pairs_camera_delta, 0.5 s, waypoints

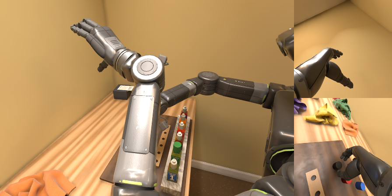R -46 223 640, 4 87 50, -93 21 -30, 41, tips 15 19 124, 24 75 125, 6 75 125, -10 40 66, -21 39 60. L -159 -143 435, -73 2 68, 29 92 28, 96, tips 15 12 123, 21 -106 124, 4 -106 125, -13 -107 122, -28 -104 102. Camera 574, -2 -87 -49

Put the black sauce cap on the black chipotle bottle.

R: position x=+1 y=+25 z=+13 rotation rx=-0.2 ry=-0.2 rz=+0.6 grip=-5 thumb thumb_x=+0 thumb_y=+3 thumb_z=+0 index index_x=+0 index_y=-2 index_z=+0 middle middle_x=+0 middle_y=-2 middle_z=+0 ring ring_x=+0 ring_y=+0 ring_z=+0 little little_x=+0 little_y=+0 little_z=+0 | L: position x=+0 y=+0 z=+0
